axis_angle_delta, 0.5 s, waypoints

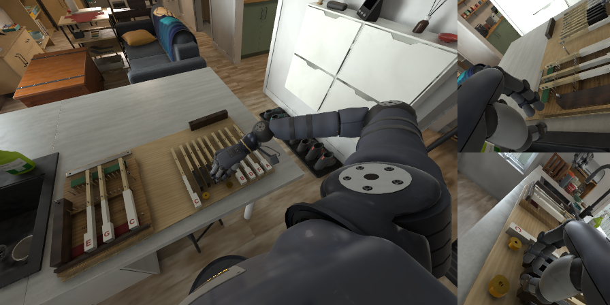R 382 -186 960, 3 38 -92, 7 92 39, 14, tips 15 32 124, 24 61 125, 7 62 126, -10 40 66, -21 39 60. L 520 441 1132, 11 -27 -96, -35 89 -29, 14, tips 15 -32 124, 23 -61 125, 6 -61 125, -10 -40 66, -21 -39 59. Base. Camera 113 -42 1499, 51 -34 -79, -55 -83 0

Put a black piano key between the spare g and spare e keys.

right position: 4.0 -0.3 0.3; gripper: 1.4; thumb: 0.0 0.0 0.0; index: 0.0 0.1 0.0; middle: 0.0 -0.1 0.0; ring: 0.0 0.0 0.0; little: 0.0 0.0 0.0
left position: 0.0 0.0 0.0; gripper: 1.4; thumb: 0.0 -0.1 0.0; index: 0.0 0.0 0.0; middle: 0.0 0.0 0.0; ring: 0.0 0.0 0.0; little: 0.1 0.0 0.0
base: 0.0 0.0 0.0
